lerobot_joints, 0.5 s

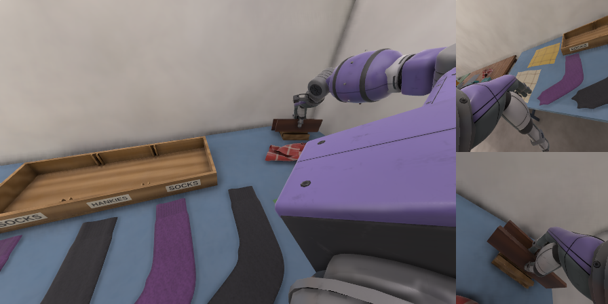R joints 84 117 -74 83 82 -42 33, 264 -758 76, -14 -10 -99, 58 -81 0, 2, tips 17 38 125, 25 55 125, 3 55 125, -13 55 122. L joints 29 73 51 122 83 -102 19, 393 418 214, 0 0 -100, -100 0 0, 96, tips 15 12 123, 21 -106 124, 4 -106 125, -13 -107 122. Torso joints 282. Base. Head -55 38. Camera 173 -71 396, 45 -65 -62, -82 -57 0
{"right_j1.pos": 84.2, "right_j2.pos": 117.3, "right_j3.pos": -74.0, "right_j4.pos": 83.2, "right_j5.pos": 81.9, "right_j6.pos": -41.9, "right_j7.pos": 32.9, "right_grip.pos": 2, "right_thumb_x.pos": 16.7, "right_thumb_y.pos": 37.9, "right_thumb_z.pos": 124.6, "right_index_x.pos": 25.5, "right_index_y.pos": 54.7, "right_index_z.pos": 125.3, "right_middle_x.pos": 3.4, "right_middle_y.pos": 55.3, "right_middle_z.pos": 124.8, "right_ring_x.pos": -12.8, "right_ring_y.pos": 55.1, "right_ring_z.pos": 121.7, "left_j1.pos": 29.2, "left_j2.pos": 73.1, "left_j3.pos": 51.0, "left_j4.pos": 122.3, "left_j5.pos": 82.9, "left_j6.pos": -101.9, "left_j7.pos": 19.1, "left_grip.pos": 100, "left_thumb_x.pos": 15.0, "left_thumb_y.pos": 12.0, "left_thumb_z.pos": 123.1, "left_index_x.pos": 21.1, "left_index_y.pos": -105.7, "left_index_z.pos": 124.2, "left_middle_x.pos": 4.0, "left_middle_y.pos": -106.2, "left_middle_z.pos": 125.3, "left_ring_x.pos": -12.5, "left_ring_y.pos": -106.9, "left_ring_z.pos": 121.5, "t1.pos": 281.8, "forward.pos": 0.0, "left.pos": 0.0, "turn_left.pos": 0.0, "pan.pos": -55.0, "tilt.pos": 38.0}

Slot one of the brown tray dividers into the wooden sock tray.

{"right_j1.pos": 84.1, "right_j2.pos": 118.2, "right_j3.pos": -71.4, "right_j4.pos": 83.1, "right_j5.pos": 83.3, "right_j6.pos": -44.3, "right_j7.pos": 30.9, "right_grip.pos": 0, "right_thumb_x.pos": 17.8, "right_thumb_y.pos": 67.3, "right_thumb_z.pos": 110.6, "right_index_x.pos": 19.5, "right_index_y.pos": 36.7, "right_index_z.pos": 117.3, "right_middle_x.pos": 4.1, "right_middle_y.pos": 47.9, "right_middle_z.pos": 121.2, "right_ring_x.pos": -11.8, "right_ring_y.pos": 50.1, "right_ring_z.pos": 119.7, "left_j1.pos": 29.2, "left_j2.pos": 73.1, "left_j3.pos": 51.0, "left_j4.pos": 122.3, "left_j5.pos": 82.9, "left_j6.pos": -101.9, "left_j7.pos": 19.1, "left_grip.pos": 100, "left_thumb_x.pos": 15.0, "left_thumb_y.pos": 12.0, "left_thumb_z.pos": 123.1, "left_index_x.pos": 21.1, "left_index_y.pos": -105.7, "left_index_z.pos": 124.2, "left_middle_x.pos": 4.0, "left_middle_y.pos": -106.2, "left_middle_z.pos": 125.3, "left_ring_x.pos": -12.5, "left_ring_y.pos": -106.9, "left_ring_z.pos": 121.5, "t1.pos": 281.8, "forward.pos": 0.0, "left.pos": 0.1, "turn_left.pos": 0.0, "pan.pos": -55.0, "tilt.pos": 38.0}
